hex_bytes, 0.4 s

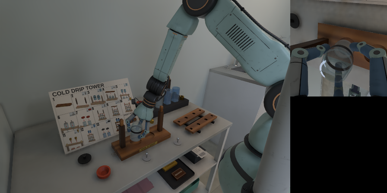R -35 477 623, -37 92 -8, 90 38 20, 51, tips 0 -30 145, 30 18 146, -31 18 146. Base. Camera 568, 1 42 91, 100 -3 0

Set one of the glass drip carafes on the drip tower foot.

81B7F78246A57ED802BF1800800800800800800800800800800800800
